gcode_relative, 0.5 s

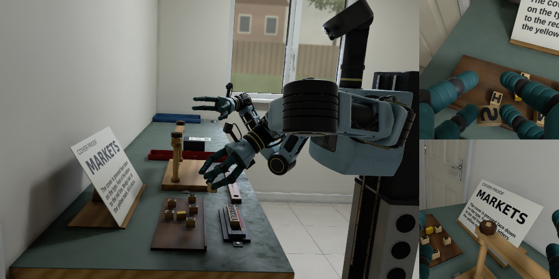R 453 -280 283, 67 74 -7, 74 -65 19, 112, tips 19 -66 131, 19 66 131, -19 66 131, -19 -66 131. L 456 142 146, 76 25 -60, 32 -95 1, 19, tips 19 17 131, 19 -18 131, -19 -18 131, -19 18 131. Base. Camera 496 932 403, -4 -98 -19, -100 3 5

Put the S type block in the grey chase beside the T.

T2 G91 G1 X-19.9 Y10.9 Z-15.8 A-0.3 B-0.2 C21.0 S19.3
T2 M100 (middle) 0.0 1.2 0.2
